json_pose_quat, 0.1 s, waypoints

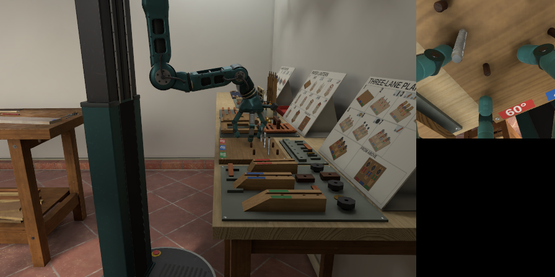R 373 122 33, -4 -7 -100, -76 -64 7, 77, tips 0 -47 153, 41 23 152, -41 23 153. Base. Camera 449 -965 321, -21 94 -26, 98 21 -1
{"arm": {"position": [0.373, 0.122, 0.033], "rotation": [0.040, 0.907, -0.420, -0.001], "gripper": 0.077, "thumb": [0.000, -0.047, 0.153], "index": [0.041, 0.023, 0.152], "middle": [-0.041, 0.023, 0.153]}, "base": [0.000, 0.000, 0.000]}

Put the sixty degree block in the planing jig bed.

{"arm": {"position": [0.375, 0.118, 0.080], "gripper": 0.078, "index": [0.042, 0.024, 0.152], "middle": [-0.040, 0.023, 0.153]}}
